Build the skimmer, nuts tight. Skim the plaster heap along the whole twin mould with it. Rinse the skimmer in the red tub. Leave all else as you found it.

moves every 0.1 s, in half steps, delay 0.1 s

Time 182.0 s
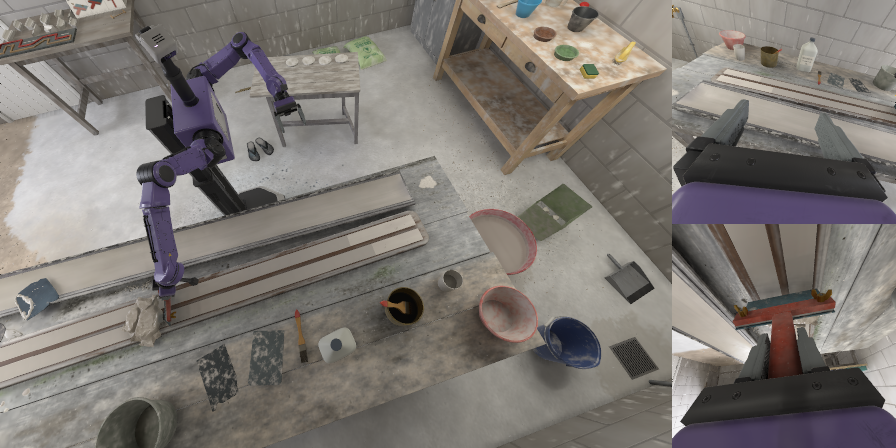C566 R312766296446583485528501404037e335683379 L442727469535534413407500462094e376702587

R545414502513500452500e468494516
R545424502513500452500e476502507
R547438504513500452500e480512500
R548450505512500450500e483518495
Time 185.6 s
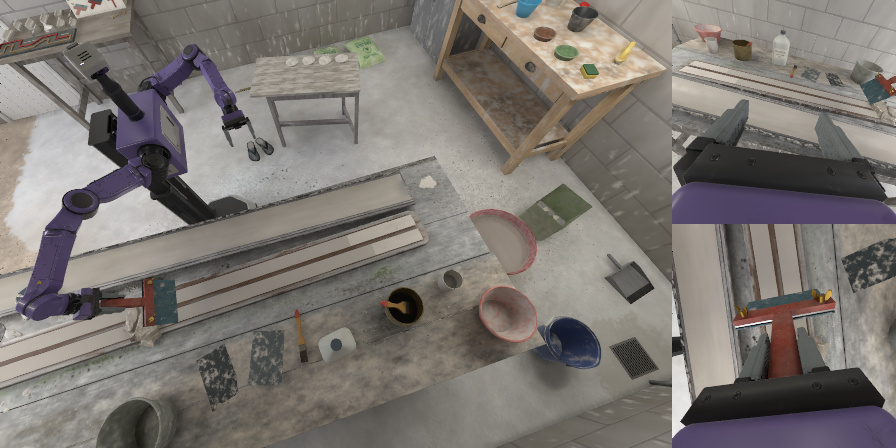C566 R283749282539591514531501405037e261695358 L381727451536534413408500462094e314702569

B428500501
B431500501
B434500501
B437500501
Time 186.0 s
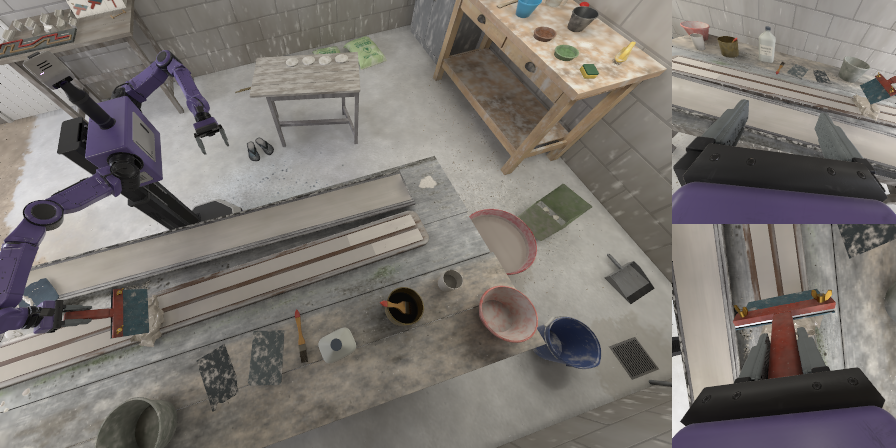C566 R254749272539591514532501405037e233695349 L352727442537534413408500461094e285702560

B442500501
B448500501
B453500501
B460500501
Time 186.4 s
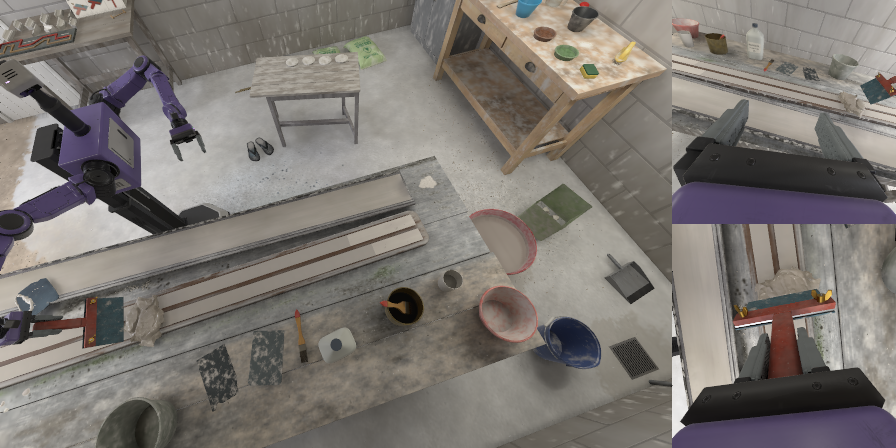C566 R231749265539591514532501405037e209695341 L328727435537534414408501461094e261702552

B467500501
B475500501
B482500501
B491500500
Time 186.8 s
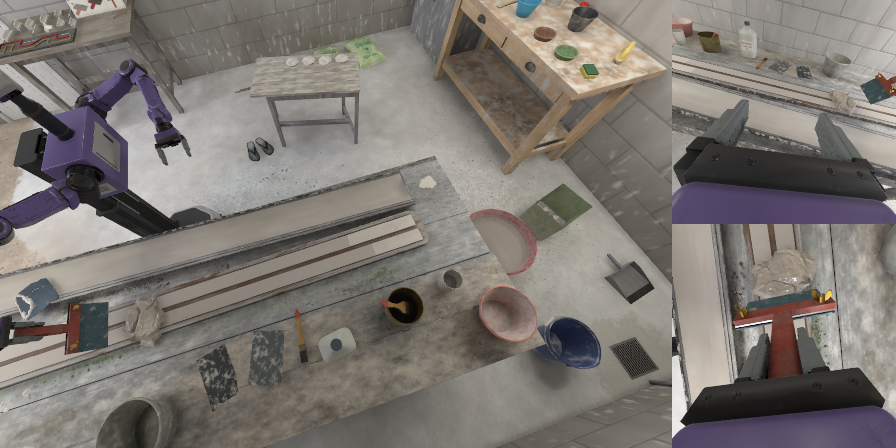C566 R217749260539591515532501405037e196695336 L314727430537534414408501461094e246702547

hold
hold
hold
hold
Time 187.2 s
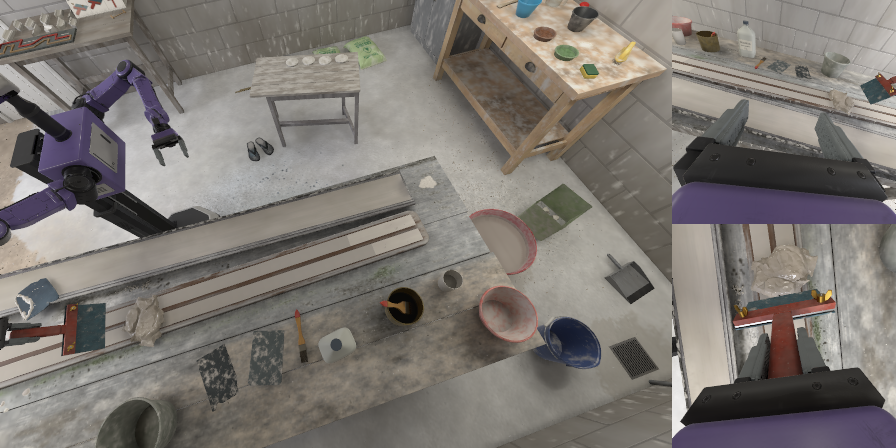C566 R216749260539591515532501405037e193695336 L312727430537534414408500461094e244702547

hold
hold
hold
hold
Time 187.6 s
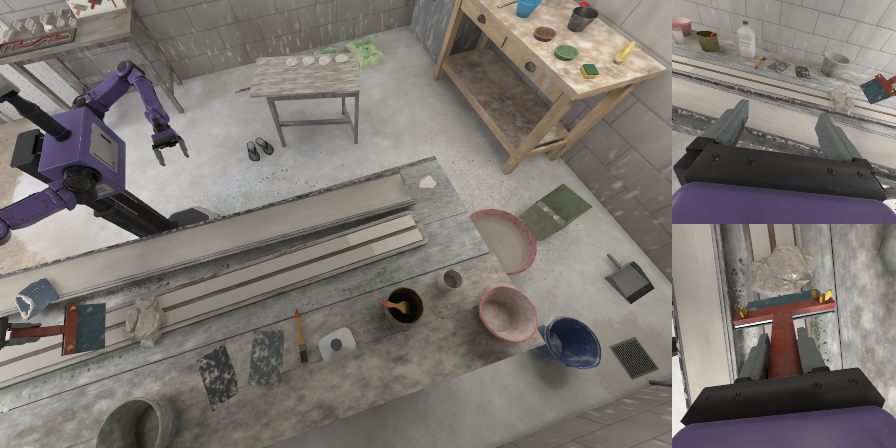C566 R215749259539591515532501405037e193695336 L312727430537534414408500461094e244702547

hold
hold
R494520503500500497500
R489546506501500496500
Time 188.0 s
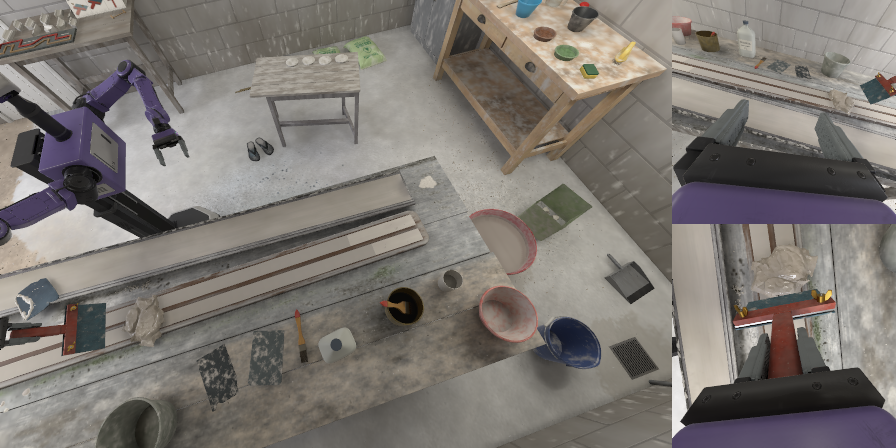C566 R215749260539591514532501405037e193695336 L312727430537534414408500461094e244702547

R483576509500500494500
R478594509501500493500
R480594509501500493500
R486586509503500491500
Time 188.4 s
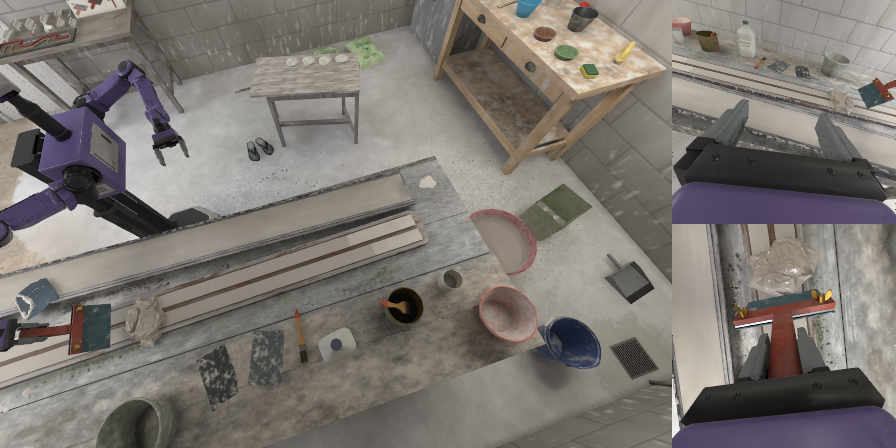C566 R213759260541590514532500405037e189699336 L312727430537534414408500461094e244702547

R496570507503500491500
R504556507503500491500
R527538509503498491500
R547524515504498490500e500510497
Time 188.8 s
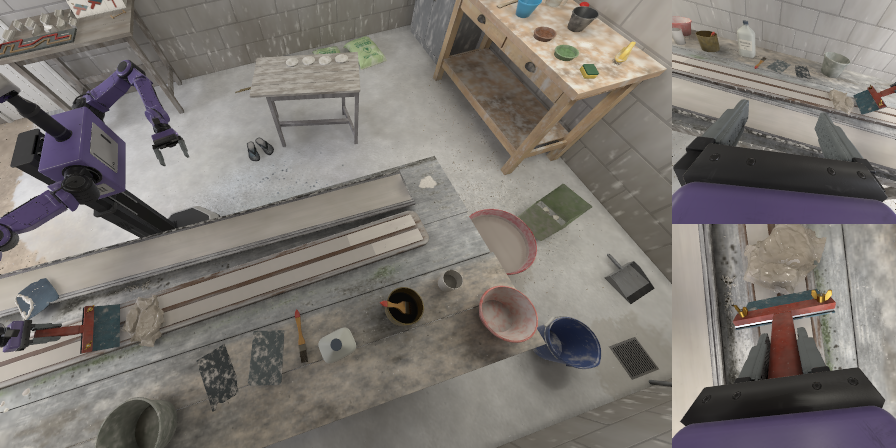C566 R212771261545588515532500405037e186706335 L312727430537534414408500461094e244702547

R570512520503496491500e501494501
R582504524503498491500e501484504
R592500528
R599502532
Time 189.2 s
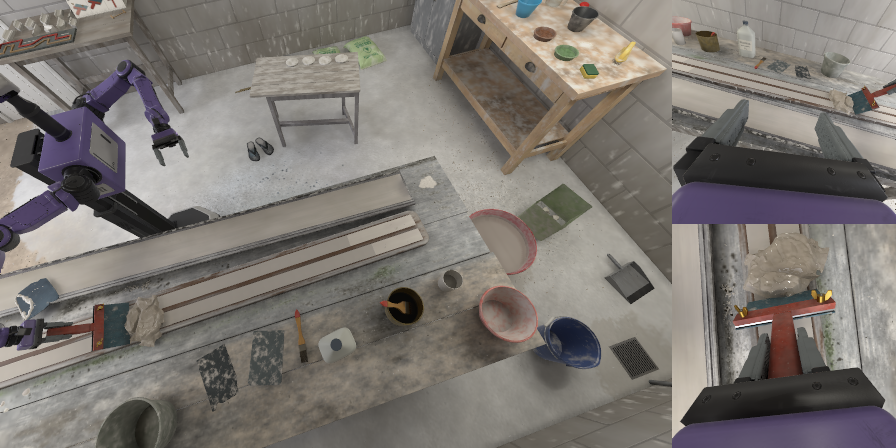C566 R220775263547587517533500406037e186706335 L312727430537534414408500461094e244702547

R602500532
R599500532e508484500
R599500532e513484498
R601500531e517488494
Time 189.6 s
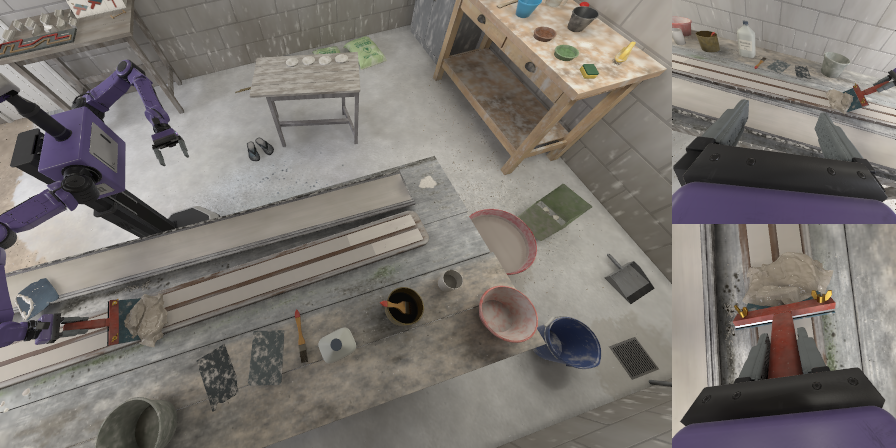C566 R235775268548586517533500406037e187703336 L312727430537534414408500461094e244702547

R601500531501500496500e518492493
R598500531
R587500528
R571500524
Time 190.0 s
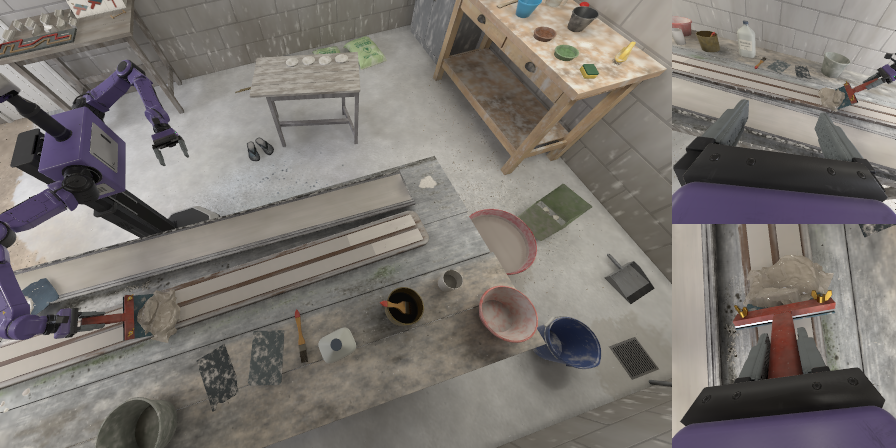C566 R250775272549586517533500406037e190701335 L312727430537534414408500461094e244702547

R546500516501498496500
hold
hold
hold
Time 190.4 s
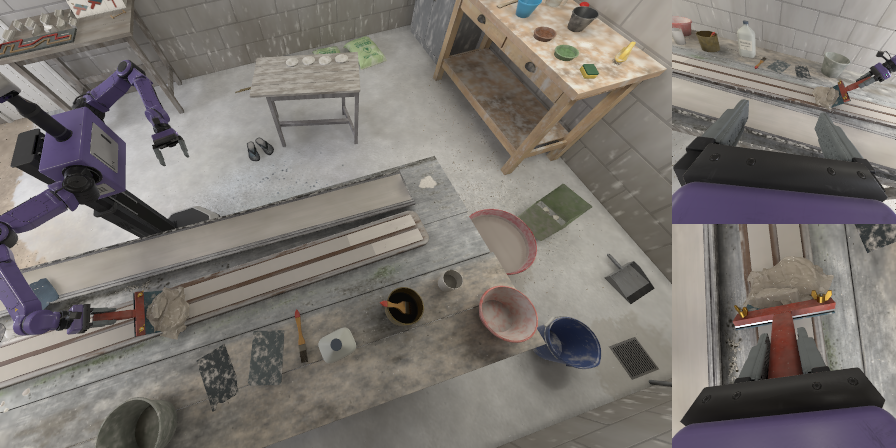C566 R259775275549585518534500406037e191701334 L312727430537534414408500461094e244702547

hold
hold
B502500500
B508500500
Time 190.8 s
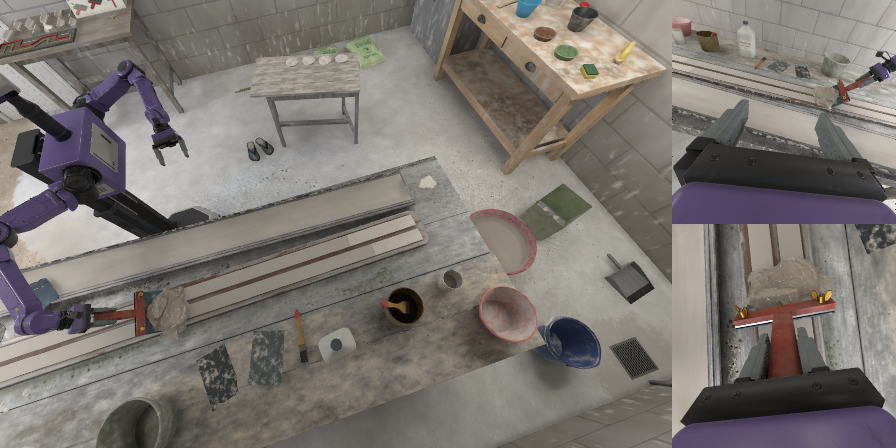C566 R259775276549585518534500406037e192701334 L312727430537534414408500461094e244702547

B518500500
B528500499
B537500499
B545500499
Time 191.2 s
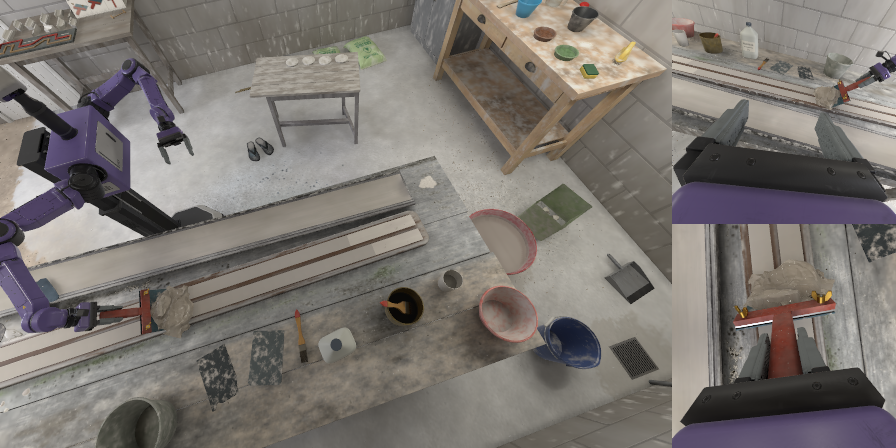C566 R267775278550585518534500406037e198701336 L320727432537534414408501461094e251702549

B552500499
B558500499
B563500499
B567500499
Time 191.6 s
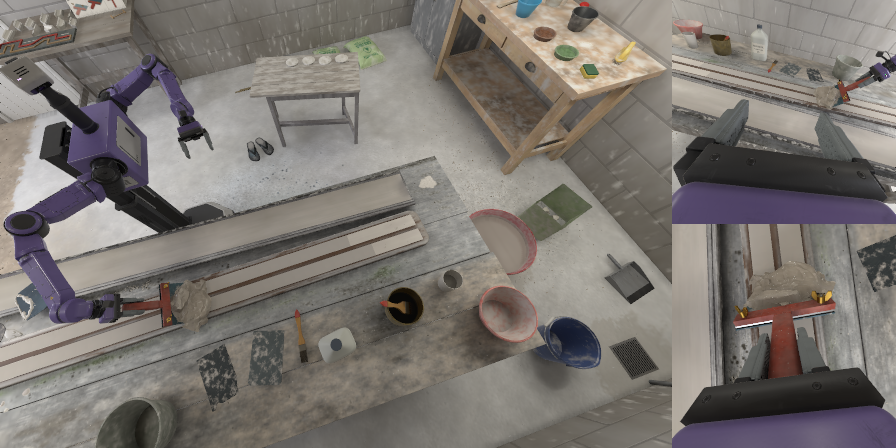C566 R289775285550585518534500406037e218701343 L342727439537534414408501461094e271702555

B569500498
B570500498
B570500498
B569500499
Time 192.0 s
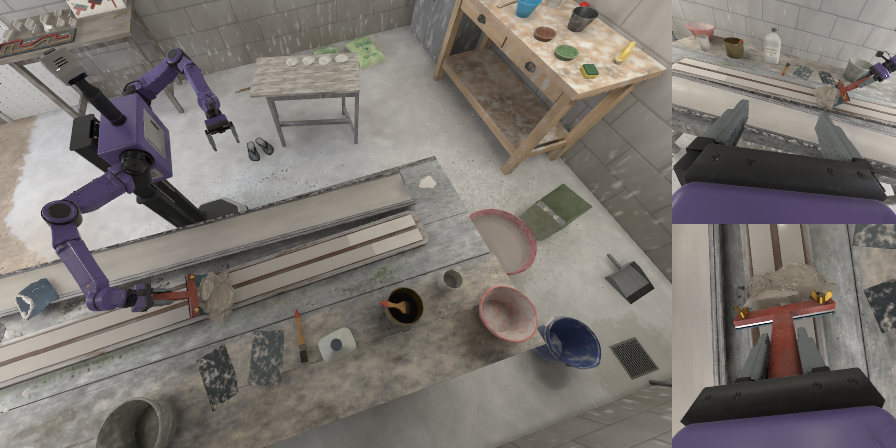C566 R316775294550585517533500406037e245701352 L370727448536534413408500461094e300702564

B566500499
B561500499
B555500499
B549500499
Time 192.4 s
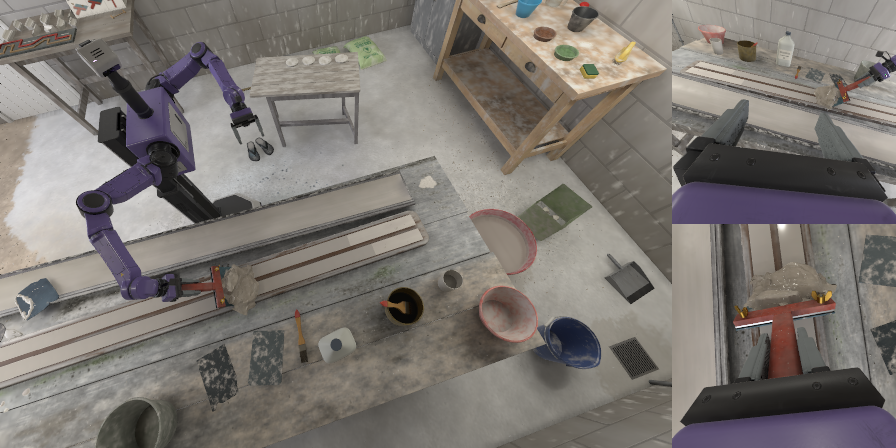C566 R342775303550585517533500406037e272701361 L397727457536534413408500462094e327702573

B541500499
B533500499
B524500500
B514500500
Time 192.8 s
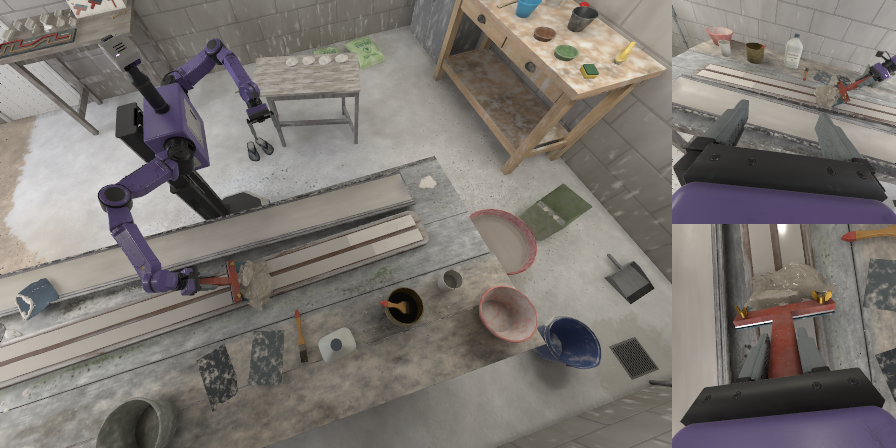C566 R358775308550585517533500405037e289701366 L413727461536534413408500462094e344702578

hold
hold
hold
hold
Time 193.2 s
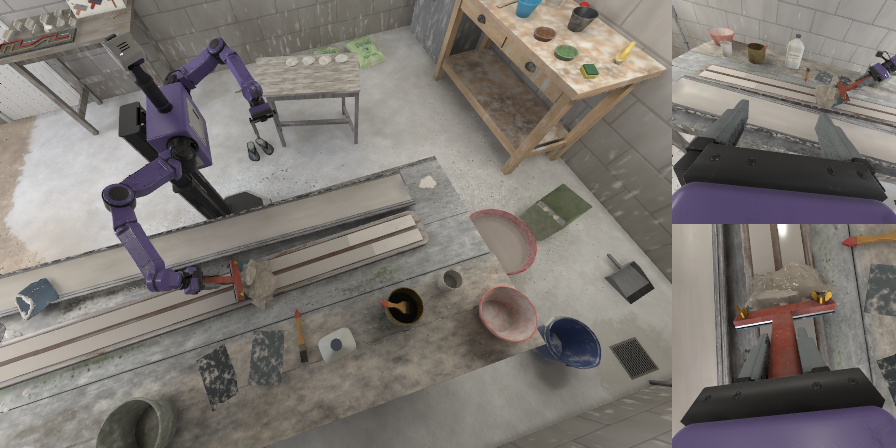C566 R360775308551584518533500406037e292701367 L414727462536534413408500462094e348702579

hold
hold
hold
hold
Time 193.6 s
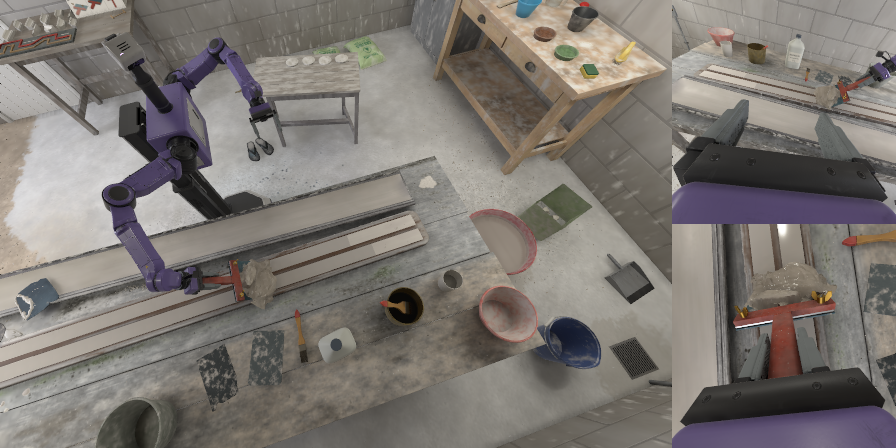C566 R360775308550585517533500406037e292701367 L414727462536534413408500462094e348702579

B501500500
B506500500
B514500499
R506498503 B524500499
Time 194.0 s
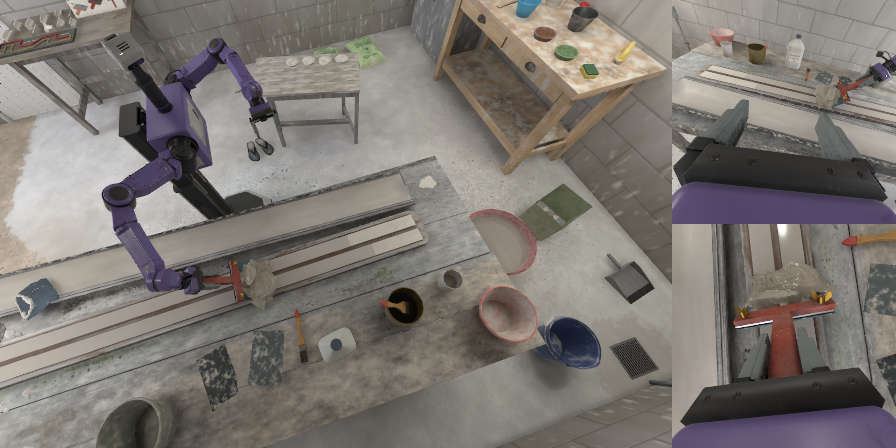C566 R360775308550585517533500405037e293701368 L415727462536534413408501462094e349702580

B533500498
B542500498
B549500497
B555500497
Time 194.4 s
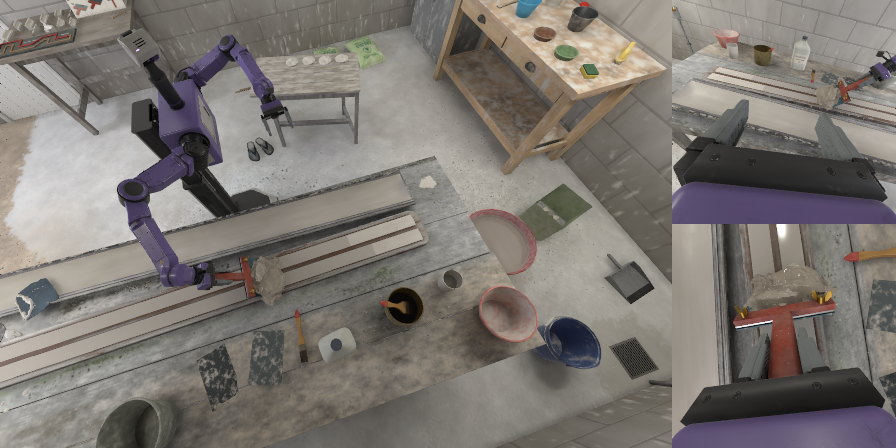C566 R374775312550585517532500405037e305701372 L430727466536534413407501462094e362702583

B560500496
B565500496
B568500496
B570500496
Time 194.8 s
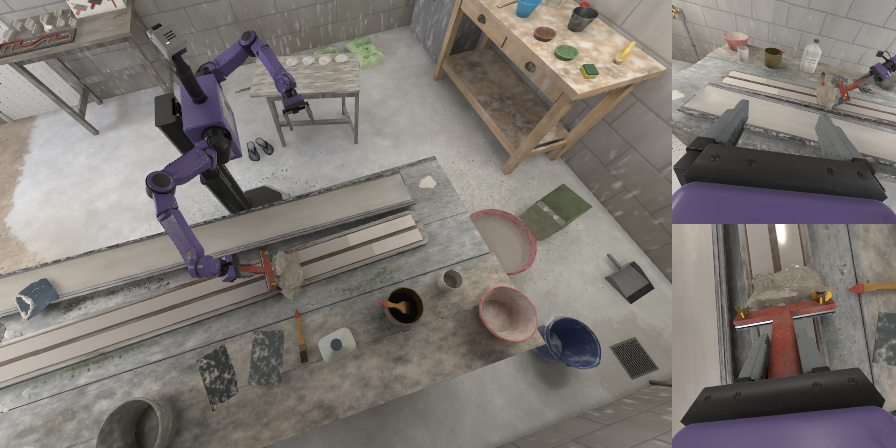C566 R397775320550585516531500405037e328701379 L455727473535534413407500463094e387702590

B571499496
B571499496
B569500497
B565500499
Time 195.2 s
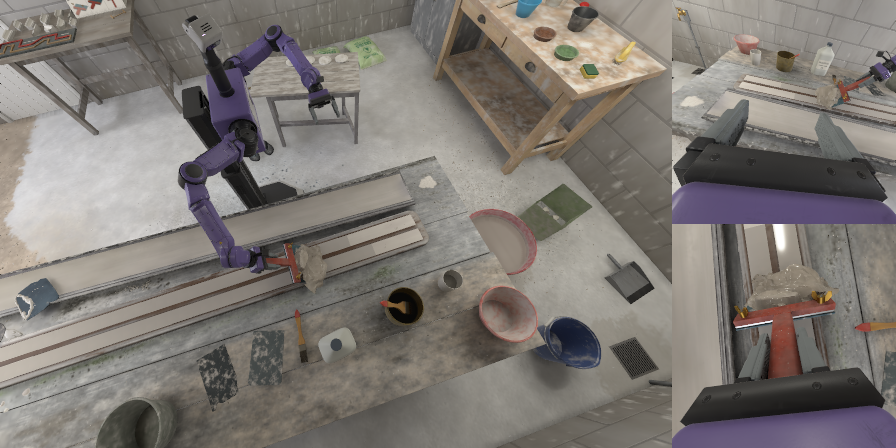C566 R424775327550585516530500405037e356701388 L484727480533534412407500464094e417702598

B561500497
B555500497
B549500497
B541500498
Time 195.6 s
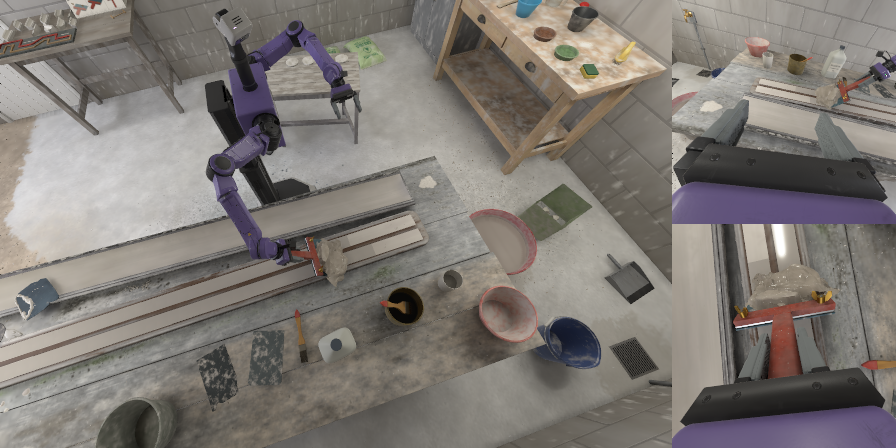C566 R448775334550585515529500404037e380701395 L508727486533534412406500465094e443702605

B533500498
B525500499
B516500499
hold
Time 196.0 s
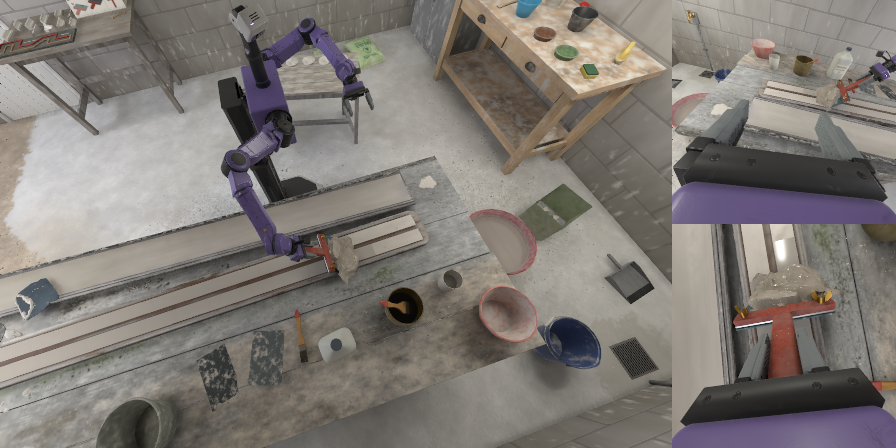C566 R460775337550585515529500404037e394701399 L521727489532534412406500466094e458702608

hold
hold
R517498505501498499500 B500500500
R540496514500496500500
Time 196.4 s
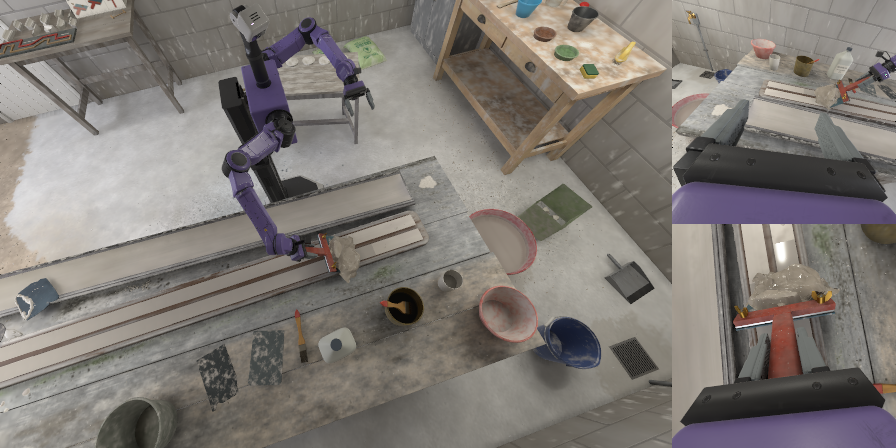C566 R460775337551585515529500404037e395701399 L521727488532534412406500466094e459702609

R565498522501494499500
R582500527501492496500
R591502530503492494500e532506481
R597502532503492494500e538502481
